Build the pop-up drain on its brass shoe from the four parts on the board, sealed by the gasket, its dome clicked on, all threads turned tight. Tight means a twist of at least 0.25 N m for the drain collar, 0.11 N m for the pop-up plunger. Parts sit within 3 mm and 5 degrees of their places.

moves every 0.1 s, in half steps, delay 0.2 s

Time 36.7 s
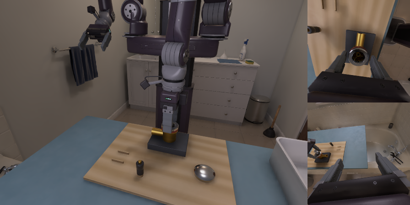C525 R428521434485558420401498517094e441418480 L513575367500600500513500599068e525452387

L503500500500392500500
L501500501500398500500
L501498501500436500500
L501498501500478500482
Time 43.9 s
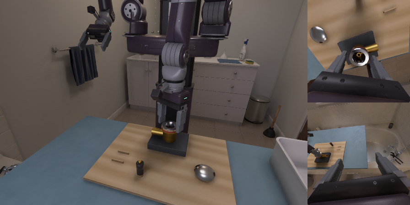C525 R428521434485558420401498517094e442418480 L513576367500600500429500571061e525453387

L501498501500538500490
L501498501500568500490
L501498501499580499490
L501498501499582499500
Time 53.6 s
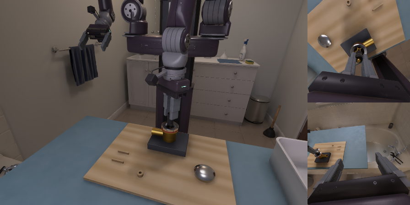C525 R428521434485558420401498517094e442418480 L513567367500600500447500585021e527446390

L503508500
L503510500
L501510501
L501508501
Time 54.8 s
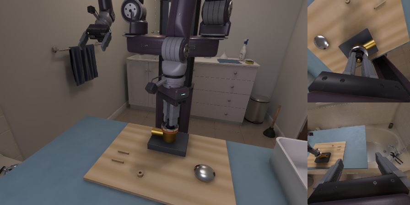C525 R428521434485558420401498517094e441418480 L513572367500600500451500587021e526450389

L501500501500604500500
L503500503499604501500
L503500503499606501500
L503500503499606499500
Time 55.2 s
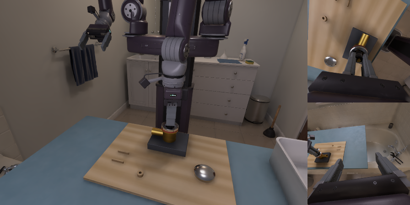C525 R428521434485558420401498517094e442418480 L513572367500600500526500597021e527450389

L503500503499606499500
L503500503500606500500
L503500503500604500500
L503500503499604499500
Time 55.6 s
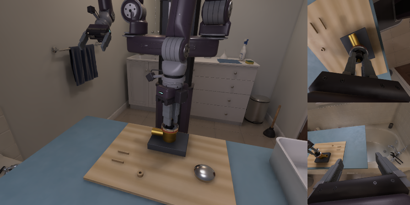C525 R428521434485558420401498517094e441418480 L513572367500600500588500548021e527450389

L503500503499606499500
L503500503500606500500
L503500503500606500500
L503500503499604499500
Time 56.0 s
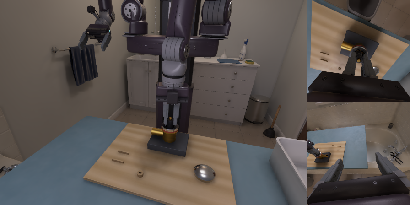C525 R428521434485558420401498517094e441418480 L512572367500600500596500471021e527450389

L503500503499604499500
L504500501499606499500
L504500501499606499500
L504500501499604499500
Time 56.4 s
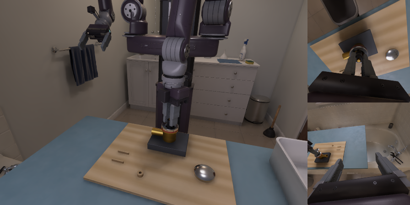C525 R428521434485558420401498517094e441418480 L512572367499600500546500411021e527450389

L504500501499606499500
Re501500499 L504500501499606499500e494498495
L504500501499606499500
L504500501499606499500
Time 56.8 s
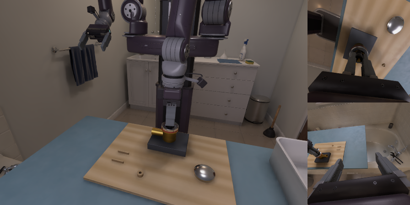C525 R428521434485558420401498517094e442418480 L512572367500600500468500405021e526450389

L504500501499606499500
L504500501500604500500
L504500501500604500500
L504500501497604500500
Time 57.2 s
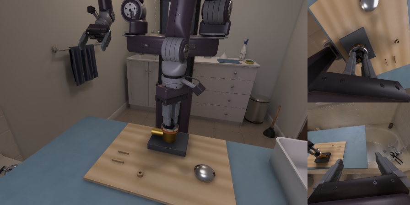C525 R428521434485558420401498517094e442418480 L512573367500600500410500457021e526450388

L504500501499598499500
L504500501500562500500
hold
hold
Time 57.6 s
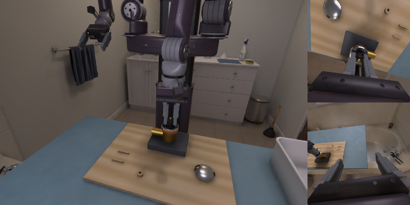C525 R428521434485558420401498517094e442418480 L513573367500600500403500523021e526450389

hold
L501498501500500500500
hold
hold
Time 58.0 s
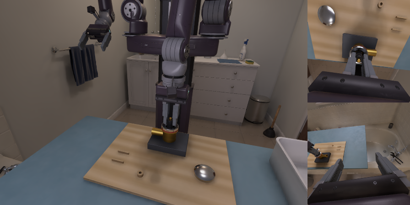C525 R428521434485558420401498517094e442418480 L513573367500600500405500533021e526450389

hold
L503498500500498500511
L504498501500490500500
L503498500500452500500
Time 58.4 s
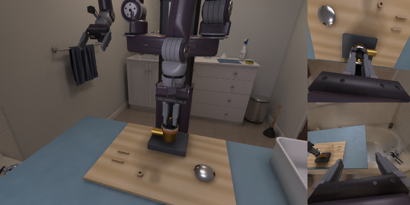C525 R428521434485558420401498517094e442418480 L513573367500600500405500532031e526450389

L501500501500412500500
L501500501500394500500
L501498501500390500500
L501498501500390500500
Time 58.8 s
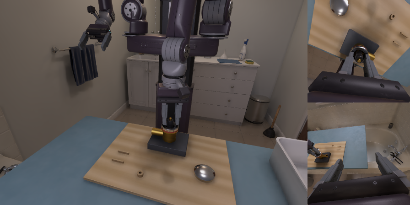C525 R428521434485558420401498517094e442418480 L513573367500600500403500477032e526450389

L501498501501392501500
L501498501500392503500
L503498500500392500500
L503500500500392500500
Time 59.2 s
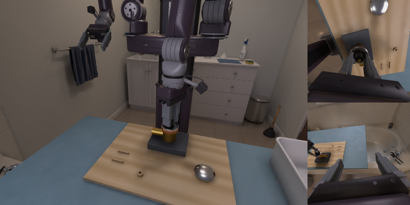C525 R428521434485558420401498517094e442418480 L513573367499600500451500413032e526450389

L501500501500390500500
L501498501500390500500
L501498501501390501500
L501498501501392501500
